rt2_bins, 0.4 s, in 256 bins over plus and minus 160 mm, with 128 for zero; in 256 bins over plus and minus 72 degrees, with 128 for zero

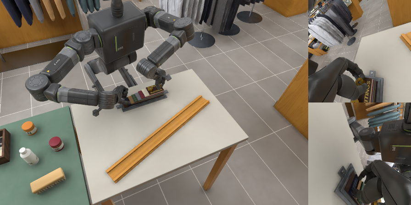R 366 -186 33, 16 60 -78, -96 26 0, 13, tips 13 28 124, 15 67 125, 6 43 73, -10 41 65, -21 40 59. L 420 -5 70, -1 0 -100, 38 -93 0, 15, tips 20 -32 124, 24 -59 125, 6 -64 125, -10 -43 56, -22 -42 50. Base. Camera 1026 -527 872, -50 40 -76, 63 78 0

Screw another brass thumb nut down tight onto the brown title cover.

0 128 128 128 128 128 128 222 128 128 128 128 128 128 128 128 128 128 128 128 128 128 128 127 128 128 128 128 162 207 134 143 133 130 120 130 128 117 132 128 128 128 128 128 128 128 128 128
